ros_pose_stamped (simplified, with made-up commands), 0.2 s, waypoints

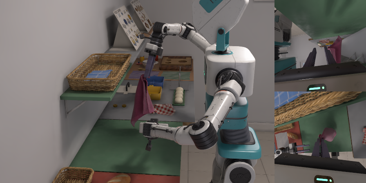R 444 -126 356, 25 26 -93, -29 -90 -32, 6. L 368 77 152, -5 -93 -37, 100 -5 0, 36. Base. Camera 223 1676 892, 14 -93 -33, -99 -14 -2
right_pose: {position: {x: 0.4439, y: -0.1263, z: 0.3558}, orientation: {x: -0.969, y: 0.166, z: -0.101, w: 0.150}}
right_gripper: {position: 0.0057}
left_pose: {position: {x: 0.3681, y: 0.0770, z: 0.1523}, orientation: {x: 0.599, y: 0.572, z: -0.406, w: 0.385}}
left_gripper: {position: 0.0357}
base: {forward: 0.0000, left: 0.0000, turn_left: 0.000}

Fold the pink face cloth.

right_pose: {position: {x: 0.4441, y: -0.1262, z: 0.3554}, orientation: {x: -0.969, y: 0.167, z: -0.101, w: 0.150}}
right_gripper: {position: 0.0048}
left_pose: {position: {x: 0.3682, y: 0.0771, z: 0.1524}, orientation: {x: 0.601, y: 0.573, z: -0.403, w: 0.384}}
base: {forward: 0.0004, left: 0.0000, turn_left: 0.000}
